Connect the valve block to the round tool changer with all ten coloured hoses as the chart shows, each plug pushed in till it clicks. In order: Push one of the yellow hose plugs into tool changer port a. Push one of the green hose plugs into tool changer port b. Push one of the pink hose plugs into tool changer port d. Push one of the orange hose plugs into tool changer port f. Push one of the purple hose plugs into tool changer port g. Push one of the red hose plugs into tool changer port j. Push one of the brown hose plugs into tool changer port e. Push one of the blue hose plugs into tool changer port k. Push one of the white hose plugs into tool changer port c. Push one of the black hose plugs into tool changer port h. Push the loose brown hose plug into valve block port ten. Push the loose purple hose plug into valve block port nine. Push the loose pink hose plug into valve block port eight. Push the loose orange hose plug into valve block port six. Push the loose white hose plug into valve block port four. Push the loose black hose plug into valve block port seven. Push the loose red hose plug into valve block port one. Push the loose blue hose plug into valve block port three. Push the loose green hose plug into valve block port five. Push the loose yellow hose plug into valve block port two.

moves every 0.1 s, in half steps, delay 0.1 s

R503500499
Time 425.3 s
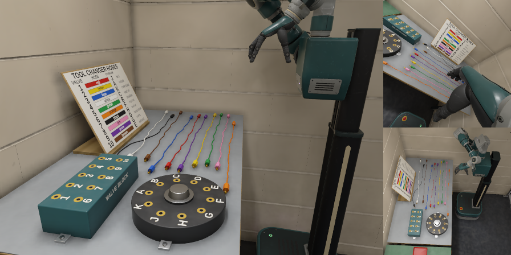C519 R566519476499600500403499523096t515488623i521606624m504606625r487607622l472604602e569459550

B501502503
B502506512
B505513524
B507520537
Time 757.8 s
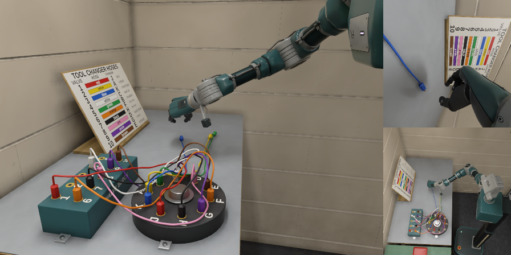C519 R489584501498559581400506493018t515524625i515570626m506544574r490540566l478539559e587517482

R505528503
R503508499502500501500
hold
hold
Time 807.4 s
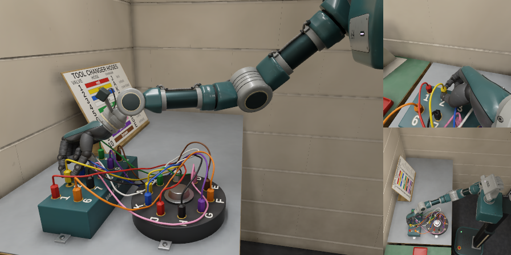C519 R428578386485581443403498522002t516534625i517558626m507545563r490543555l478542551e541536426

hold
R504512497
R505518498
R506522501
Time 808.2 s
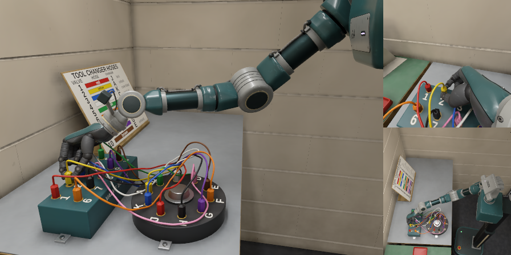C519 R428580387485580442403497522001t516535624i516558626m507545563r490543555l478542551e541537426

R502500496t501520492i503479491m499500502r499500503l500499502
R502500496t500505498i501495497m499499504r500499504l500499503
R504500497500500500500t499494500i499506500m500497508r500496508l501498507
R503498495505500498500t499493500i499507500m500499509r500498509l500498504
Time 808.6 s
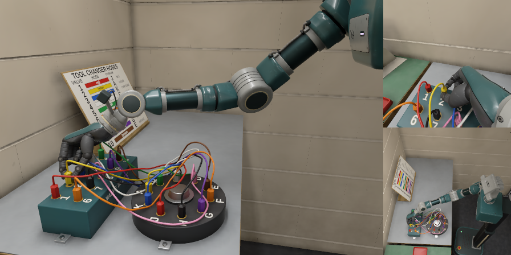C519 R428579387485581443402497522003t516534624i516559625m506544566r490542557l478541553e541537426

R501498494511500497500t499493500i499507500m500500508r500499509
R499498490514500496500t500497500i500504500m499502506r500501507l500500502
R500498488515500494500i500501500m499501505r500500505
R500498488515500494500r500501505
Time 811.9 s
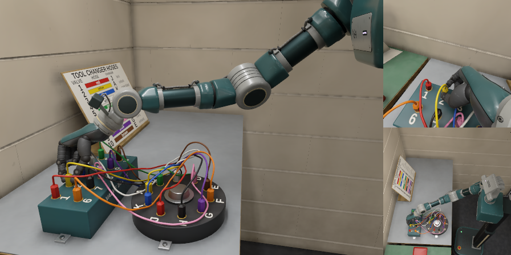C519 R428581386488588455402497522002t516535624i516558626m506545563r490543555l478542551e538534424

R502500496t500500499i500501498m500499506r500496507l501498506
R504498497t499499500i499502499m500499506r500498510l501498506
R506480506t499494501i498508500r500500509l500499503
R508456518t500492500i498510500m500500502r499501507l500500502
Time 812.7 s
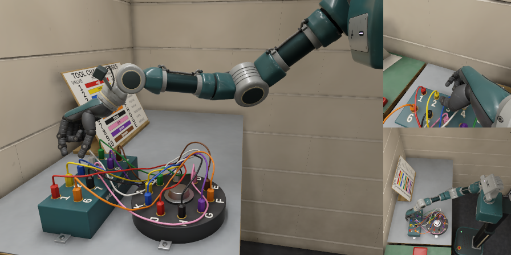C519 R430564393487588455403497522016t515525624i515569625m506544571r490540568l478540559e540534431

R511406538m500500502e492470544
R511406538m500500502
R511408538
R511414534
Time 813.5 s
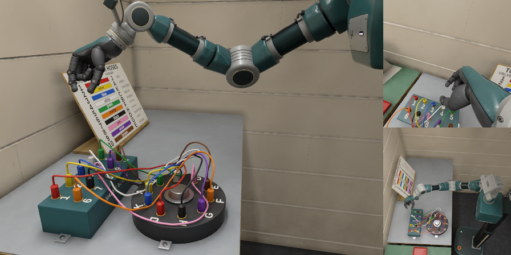C519 R434530408487588455403497522015t515526624i515568625m507543574r490540566l478539560e538523446

hold
hold
hold
hold
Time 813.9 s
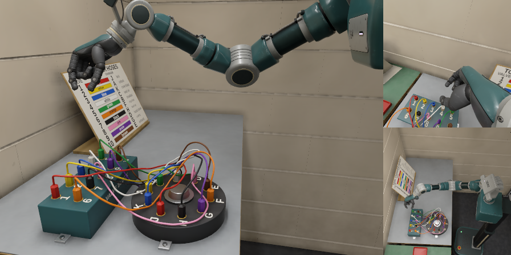C519 R434530408487588455403497522015t515526624i515568625m507543574r490540566l478539560e538522446

hold
hold
hold
hold
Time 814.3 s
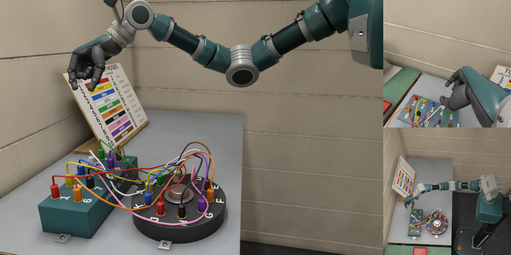C519 R434530408487588455403497522015t515526624i515568625m507543574r490540566l478539560e538523446

done
